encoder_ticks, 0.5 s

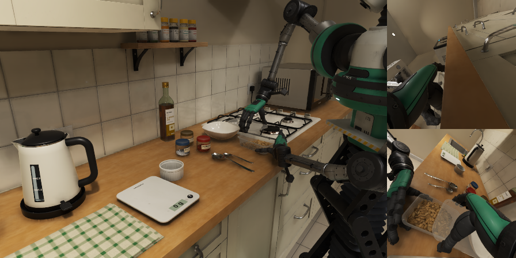R joints -13 128 -56 124 59 30 25, 241 -401 998, 1 11 -99, 85 52 7, 96, tips 15 -21 118, 21 109 123, 4 106 125, -12 107 122, -28 101 104. L joints 19 -2 -77 72 111 -28 -167, 200 -330 924, 41 -85 -32, 86 48 -19, 96, tips 0 10 120, 22 -99 125, 4 -137 114, -16 -139 103, -39 -125 83. Torso joints 419. Camera 603 745 1385, -6 -95 -32, -100 7 -1
1904,3507,1411,3455,2715,2393,2331,96,15,-21,118,21,109,123,4,106,125,-12,107,122,-28,101,104,2266,2028,1171,2872,3313,1731,147,96,0,10,120,22,-99,125,4,-137,114,-16,-139,103,-39,-125,83,419

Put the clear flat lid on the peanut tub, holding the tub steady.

1916,3450,1393,3510,2752,2348,2227,96,14,-20,118,21,102,125,4,106,125,-12,103,123,-28,101,105,2265,2026,1172,2869,3314,1729,144,96,0,9,120,21,-97,125,5,-137,114,-16,-139,104,-39,-125,83,420
